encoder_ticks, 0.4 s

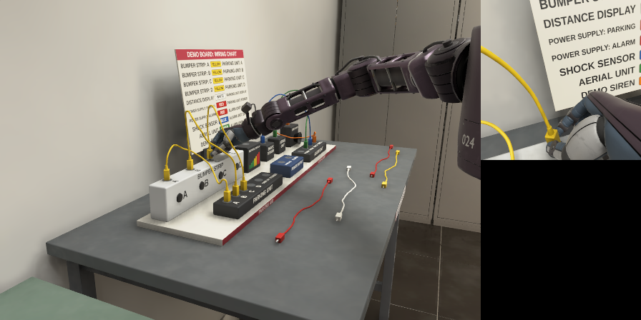R joints 59 85 -83 76 58 -8 101, 520 -555 122, 67 37 -65, 49 -87 0, 1, tips 14 29 103, 14 48 105, 6 38 52, -9 36 47, -19 35 42. Torso joints 673. Base. Camera 512 549 396, -6 -96 -26, -100 7 -1
2714,3012,1099,2908,2711,1958,3193,1,14,29,103,14,48,105,6,38,52,-9,36,47,-19,35,42,673,0,0,2048

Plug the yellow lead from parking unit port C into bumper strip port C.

2687,3000,1111,2895,2672,1969,3232,0,18,58,89,19,18,87,6,38,52,-9,36,47,-18,35,43,672,0,0,2048
